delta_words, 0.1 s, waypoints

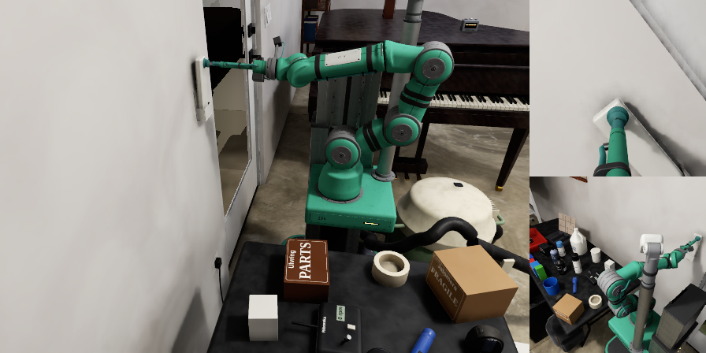R -202 358 1209, -99 -5 15, 10 49 86, 0. Camera 1596, -1 55 83, 100 2 0

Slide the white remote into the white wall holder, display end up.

R left 2 down 13 tipaway 0
